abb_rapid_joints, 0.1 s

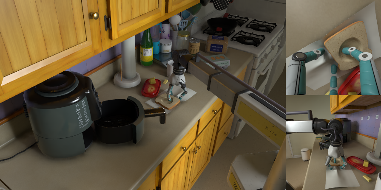R joints -20 142 145 7 -93 -48, 711 271 16, -8 10 -99, 38 92 6, 55, tips 0 -34 145, 31 18 147, -31 20 145. Torso joints 692. Camera -451 610 881, 81 -11 -58, -14 -99 0
MoveAbsJ [-19.8,142.0,145.4,7.2,-92.7,-48.1], vmax, fine, tool0;
g_MoveTo 54.9;
Set_thumb [0.0,-33.9,145.4];
Set_index [31.0,18.0,146.6];
Set_middle [-30.9,19.6,145.1];
Set_torso [692.1];

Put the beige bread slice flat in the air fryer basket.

MoveAbsJ [-19.8,141.1,144.5,7.0,-92.6,-48.0], vmax, fine, tool0;
g_MoveTo 46.7;
Set_thumb [0.0,-30.9,145.9];
Set_index [24.5,14.0,145.1];
Set_middle [-26.9,15.7,145.6];
Set_torso [690.8];
